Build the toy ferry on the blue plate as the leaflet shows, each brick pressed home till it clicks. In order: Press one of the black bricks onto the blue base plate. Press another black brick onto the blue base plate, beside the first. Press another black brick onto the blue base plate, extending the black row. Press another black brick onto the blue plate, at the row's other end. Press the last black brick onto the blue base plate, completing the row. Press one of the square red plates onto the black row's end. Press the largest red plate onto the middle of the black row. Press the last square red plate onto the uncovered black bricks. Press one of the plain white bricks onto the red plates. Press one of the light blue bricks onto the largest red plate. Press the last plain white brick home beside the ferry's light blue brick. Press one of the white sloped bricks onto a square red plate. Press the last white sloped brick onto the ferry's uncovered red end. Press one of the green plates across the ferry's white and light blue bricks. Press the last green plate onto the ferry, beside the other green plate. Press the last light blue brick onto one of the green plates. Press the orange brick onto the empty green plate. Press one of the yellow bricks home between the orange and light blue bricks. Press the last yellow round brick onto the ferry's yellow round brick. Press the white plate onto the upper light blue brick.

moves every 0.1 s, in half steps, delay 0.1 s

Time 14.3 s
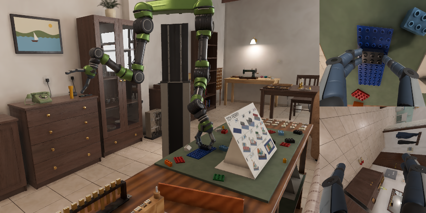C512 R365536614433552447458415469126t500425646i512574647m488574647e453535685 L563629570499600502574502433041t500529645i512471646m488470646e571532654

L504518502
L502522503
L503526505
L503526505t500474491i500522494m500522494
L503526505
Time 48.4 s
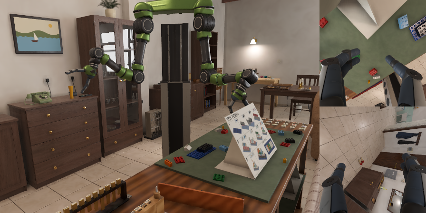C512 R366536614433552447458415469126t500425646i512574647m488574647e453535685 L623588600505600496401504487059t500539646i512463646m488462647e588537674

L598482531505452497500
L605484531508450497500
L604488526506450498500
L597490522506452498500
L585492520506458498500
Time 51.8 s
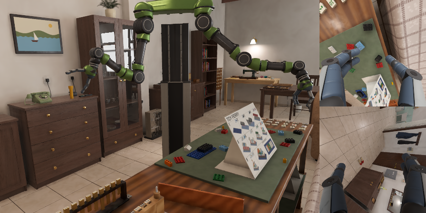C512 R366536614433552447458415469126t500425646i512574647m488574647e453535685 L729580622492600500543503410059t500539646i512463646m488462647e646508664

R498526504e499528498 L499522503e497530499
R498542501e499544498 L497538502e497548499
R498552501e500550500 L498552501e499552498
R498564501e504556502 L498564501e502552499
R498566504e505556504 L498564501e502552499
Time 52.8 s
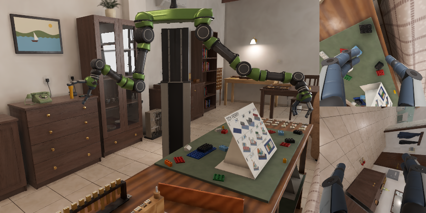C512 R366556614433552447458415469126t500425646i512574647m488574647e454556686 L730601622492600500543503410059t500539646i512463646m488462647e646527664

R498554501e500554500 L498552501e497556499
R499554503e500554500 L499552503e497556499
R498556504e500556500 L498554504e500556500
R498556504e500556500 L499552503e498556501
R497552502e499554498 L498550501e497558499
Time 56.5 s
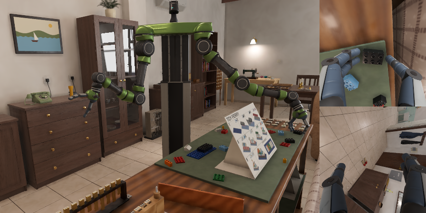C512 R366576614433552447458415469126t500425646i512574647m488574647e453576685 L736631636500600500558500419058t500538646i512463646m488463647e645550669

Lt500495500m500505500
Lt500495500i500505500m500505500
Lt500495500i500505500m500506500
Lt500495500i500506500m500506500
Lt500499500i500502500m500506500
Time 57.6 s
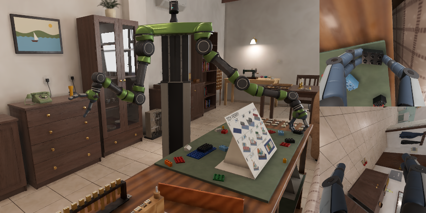C512 R366576614433552447458415469126t500425646i512574647m488574647e453576685 L736631636500600500558500419041t500529644i512470647m488470647e645550669

Lt500475491
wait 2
L499478503
L497460499501504497500
L491450482506522491500
L478452464513544487500
L470454445518564481500
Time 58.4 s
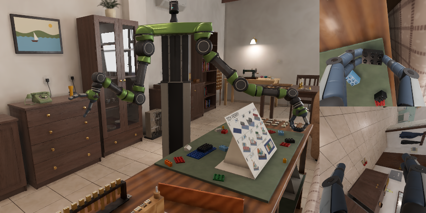C512 R366576614433552447458415469126t500425646i512574647m488574647e453576685 L735624633504600503549501413041t500529644i512470647m488470647e642553669

L462456436522574478500
L458458434522580476500
L457460435522582476500
L456460438522582476500
L455460436522582476500
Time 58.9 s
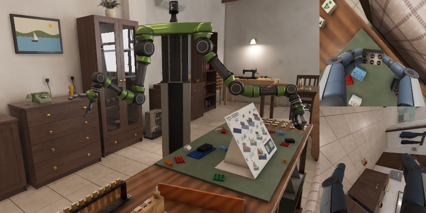C512 R366576614433552447458415469126t500425646i512574647m488574647e453576685 L727616619527596511495512401041t500529644i512470647m488470647e633559663

L452462439522582476500
L450462437523582473500
L448462441523582473500
L448460441523582473500
L447460442524582474500
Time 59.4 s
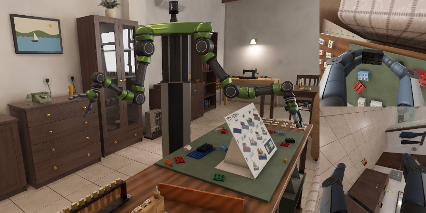C512 R366576614433552447458415469126t500425646i512574647m488574647e453576685 L717608606550587503444535425041t500529644i512470647m488470647e624563660

L444460441524582474500
L439462442524580472500
L438460443524580472500
L436460444524580472500
L436456444524580472500
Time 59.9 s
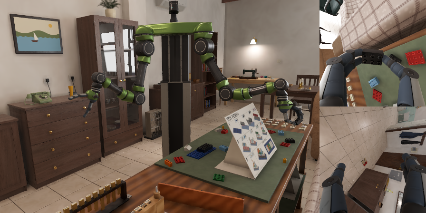C512 R366576614433552447458415469126t500425646i512574647m488574647e453576685 L705599592563576483423559475041t500529644i512470647m488470647e616566657

R499500503 L433456446526580471500
L430454446526580471500
L426452446528578469500
L422452449527578468500
L419452448527578468500
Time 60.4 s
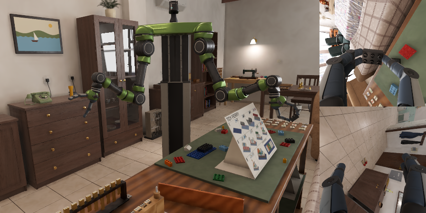C512 R366576614433552447458415469126t500425646i512574647m488574647e453576685 L690589580562567459440574531041t500529644i512470647m488470647e609569655

L416450450527578468500
L413450453529578468500
L411448454528578467500
L413450457527574468500
L416452460526570471500
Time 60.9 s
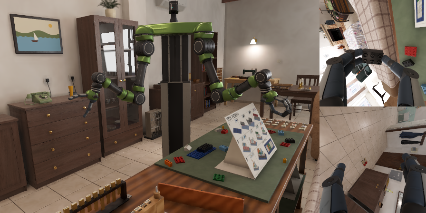C512 R366576614433552447458415469126t500425646i512574647m488574647e453576685 L671579569548564440489573568041t500529644i512470647m488470647e602570653

L420456467524562472500
L425460471524556474500
L426464475522552476500
L424462476523554477500
L411460475524558474500
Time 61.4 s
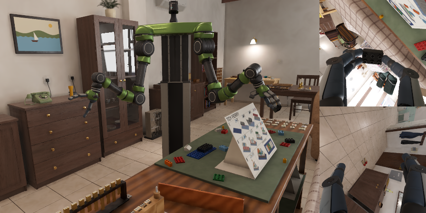C512 R366576614433552447458415469126t500425646i512574647m488574647e453576685 L654570562533567434533557575041t500529644i512470647m488470647e597570650

L400456473527564472500
L384454474530570470500
L375456475533572471500t500476492i500524492m500524492
L371462480534572472500
L372470485533568473500
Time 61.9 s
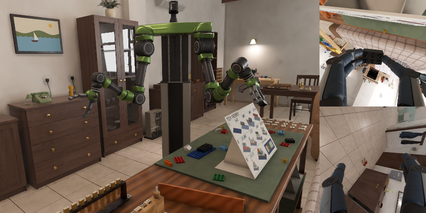C512 R366576614433552447458415469126t500425646i512574647m488574647e453576685 L629561556516577438577530557041t500529644i512471647m488471647e590569645

L382482490530562477500
L393490492528556481500
L405500494526550485500
L410508495524546486500
L413520496523544487500
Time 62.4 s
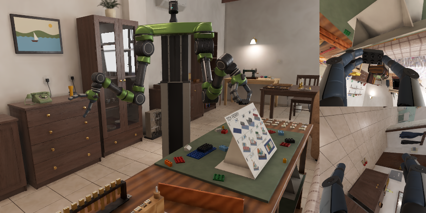C512 R366576614433552447458415469126t500425646i512574647m488574647e453576685 L606560555505587452597508524041t500529645i512471646m488471646e582568641

L416528496524544489500
L420538499524542489500
L424546498525540491500
L427556499523538492500
L427562499523538492500
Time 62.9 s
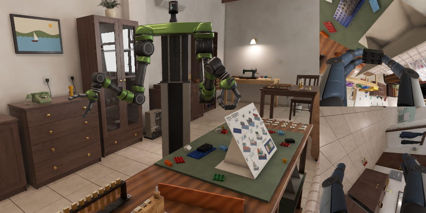C512 R366576614433552447458415469126t500425646i512574647m488574647e453576685 L588569554500595468600498494041t500529645i512471646m488471646e576568642

L431568501522538493500
L433570501520538494500
L433578501521536496500
L432586502521536496500
L428602505521538496500
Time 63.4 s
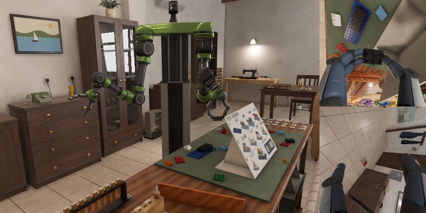C512 R366576614433552447458415469126t500425646i512574647m488574647e453576685 L575583554499598482595496469041t500529645i512471646m488471646e573569644

L425614507521542496500
L423626511521542498500
L427626513517538501500
L436620516514534500500
L446606517511528502500
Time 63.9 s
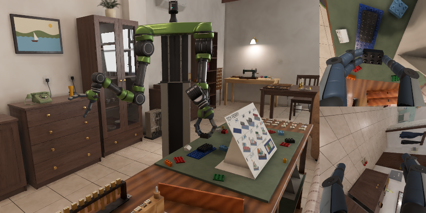C512 R366576614433552447458415469126t500425646i512574647m488574647e453576685 L557611556499600499580501440041t500529645i512471646m488471646e569570649

L464582515506518501500
L478558510503510501500
L492530506
L499512503
hold
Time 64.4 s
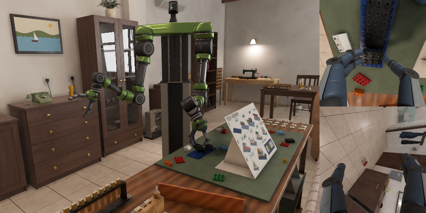C512 R366576614433552447458415469126t500425646i512574647m488574647e453576685 L552623558499600503575503434041t500529645i512471646m488471646e568571650

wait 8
L504500502
hold
hold
L504504502
L506508501
L506514501
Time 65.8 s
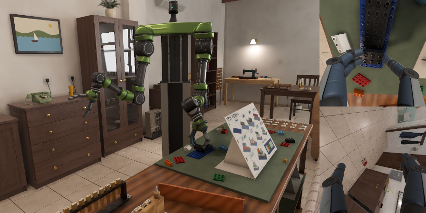C512 R366576614433552447458415469126t500425646i512574647m488574647e453576685 L553624558499600503575503434041t500529645i512471646m488471646e568571650

L503516501
L501518502500502500500
L502516503
L502514503
L504510502
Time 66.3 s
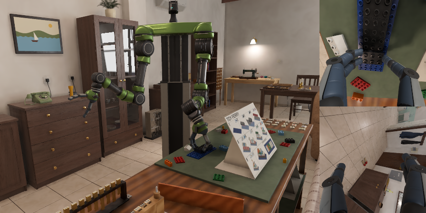C512 R366576614433552447458415469126t500425646i512574647m488574647e453576685 L553628558499600503574503433041t500529645i512471646m488471646e568571650

L505506504
L503504505
L502502506
L499502506
L501502504
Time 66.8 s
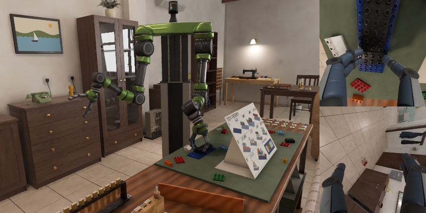C512 R365576614433552447458415469126t500425646i512574647m488574647e453576685 L553629558499600503574503433041t500529645i512471646m488471646e568571651

L501502502
L501506502
L501512502
L501518502
L502524503
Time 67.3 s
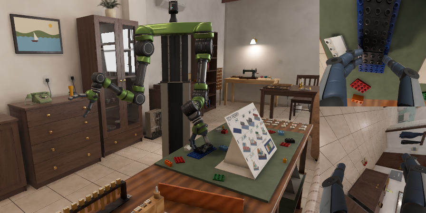C512 R366576615433552447458415469126t500425646i512574647m488574647e453576685 L553629558499600502574502433041t500530645i512471646m488471646e568571651

L502528503
L502526503
L502528503t500473491i500521494m500521494
hold
hold
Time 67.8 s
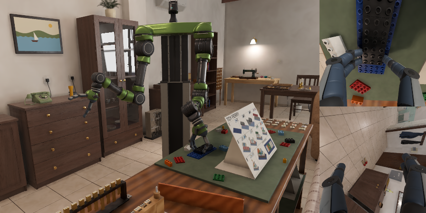C512 R365576615433552447458415469126t500425646i512574647m488574647e453576685 L553630558499600502574502433041t500529644i512471646m488471646e568571650

hold
L502510503
L501498502t500480494i500517496m500517496
L501496502t500493498i500506499m500506499
Lt500501500i500499500m500499500
Lt500502500i500498500m500498500
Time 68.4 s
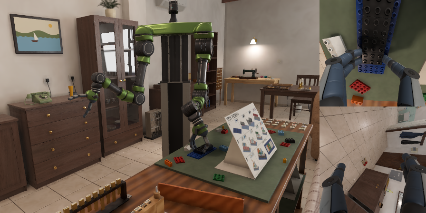C512 R366576614433552447458415468126t500425646i512574647m488574647e453576685 L553630558499600503574503433043t500530644i512470646m488469646e568571651

Lt500503500i500497500m500497500
Lt500504500i500497500m500496500
Lt500506501i500495500m500495500
Lt500506501
Lt500504501
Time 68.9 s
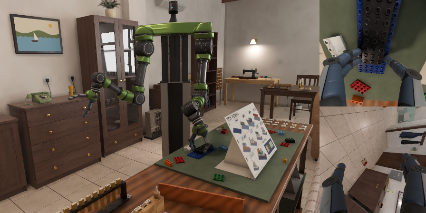C512 R366576614433552447458415469126t500425646i512574647m488574647e453576685 L553630558499600503574503433055t500537645i512465646m488464646e568571651

hold
Lm500499501
hold
L503496501
L503480501
L506458501i500499501
L518430498501498494500
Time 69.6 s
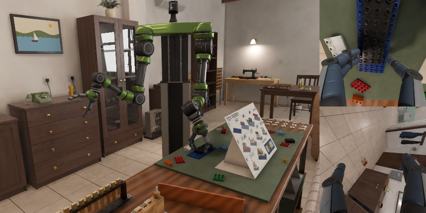C512 R366576614433552447458415469126t500425646i512574647m488574647e453576685 L553627558499600503574503433058t500538645i512463646m488463647e568571651

L533406495502498492500
L549384491502496489500
L561372490504494488500
L569366492503492486500
L573368494501490487500
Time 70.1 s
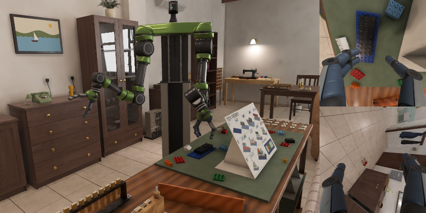C512 R366576614433552447458415469126t500425646i512574647m488574647e453576685 L561606557505600504576499435058t500538645i512462647m488463647e568570648

L575374498499490488500
L577386499499488491500
L570400501497488492500
L566414501497488492500
L564424503497488492500
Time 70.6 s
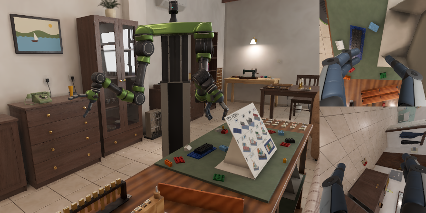C512 R366576614433552447458415469126t500425646i512574647m488574647e453576685 L577581556512599503581492442058t500538645i512462647m488463647e571567640

L567430503497488495500
L570436504498488497500
L570442504496488498500
L574448506498488497500
L581452506498486497500
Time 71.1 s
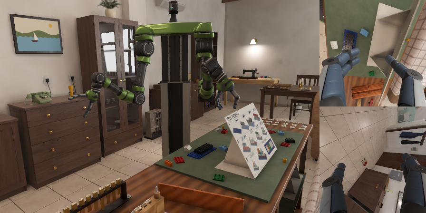C512 R366576614433552447458415469126t500425646i512574647m488574647e453576685 L593566556515599502586488450058t500538645i512462647m488463647e575563634

L598458509498484497500
L614466512499482498500
L624478516500482500500
L625492517500484500500
L616506519501486502500
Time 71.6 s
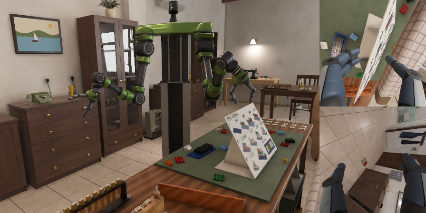C512 R366576614433552447458415469126t500425646i512574647m488574647e453576685 L616560558515599504591487461058t500538645i512462647m488463647e585561630

L604516519501488502500
L594524521503488501500
L589532522503490501500
L590540524504490502500
L594548526502490503500
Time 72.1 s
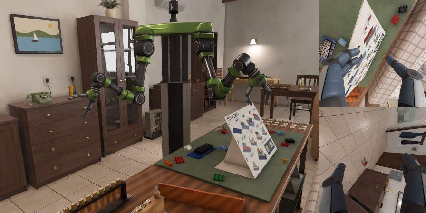C512 R366576614433552447458415469126t500425646i512574647m488574647e453576685 L637565562513599507594490469058t500538645i512462647m488463647e594561632

L597554529503490505500
L600560534503492505500
L599566537503492505500
L600574541501490504500
L602580545501490504500
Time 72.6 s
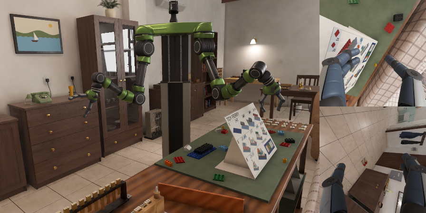C512 R366576614433552447458415469126t500425646i512574647m488574647e453576685 L658579569509599511597494475058t500538645i512462647m488463647e603562637

L603584549499490506500
L603590554498490504500
L603594556496488505500
L601598560493488504500
L597600562492488506500
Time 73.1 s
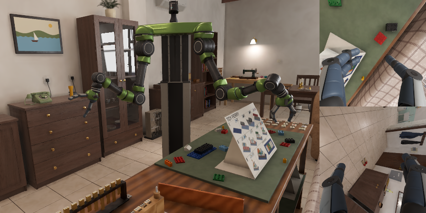C512 R366576614433552447458415469126t500425646i512574647m488574647e453576685 L680598580503599510599499483058t500538645i512462647m488463647e610563644

L592602566491488504500
L588602566489488502500
L574596561488488501500
L562586553488490501500
L542566537491492501500
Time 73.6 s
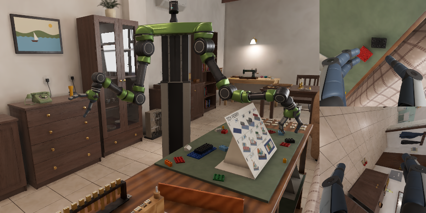C512 R366576614433552447458415469126t500425646i512574647m488574647e453576685 L698620592499600503600501492058t500538645i512462647m488463647e617564651

L526548524
L511526512
hold
L499500503499500498500
hold
